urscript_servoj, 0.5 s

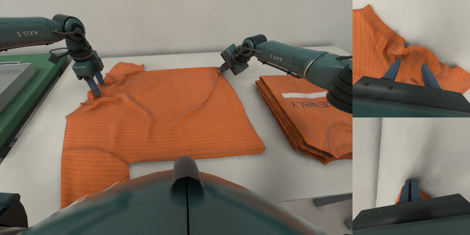R joints 86 24 -98 49 -91 41 -108, 742 -184 820, 60 22 -77, -52 -63 -58, 4. L joints 107 45 -120 74 -73 76 122, 551 331 839, 1 0 -100, 99 13 1, 55. Torso joints 277. Base. Head 3 50. Camera 106 4 1200, 64 3 -77, 5 -100 0
servoj([1.5002, 0.4156, -1.7060, 0.8495, -1.5868, 0.7169, -1.8776]) # right
rq_move(246) # right
servoj([1.8656, 0.7851, -2.0881, 1.2979, -1.2806, 1.3336, 2.1307]) # left
rq_move(128) # left
set_torso([0.277])
set_base([0.000, 0.000, 0.0000])
set_head([0.0532, 0.8716])

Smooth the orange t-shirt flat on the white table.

servoj([1.4995, 0.4154, -1.7059, 0.8487, -1.5867, 0.7158, -1.8786]) # right
rq_move(253) # right
servoj([1.9419, 0.7793, -2.0516, 1.3148, -1.3424, 1.3698, 1.9362]) # left
set_base([0.000, 0.000, -0.0006])
set_head([0.0533, 0.8686])
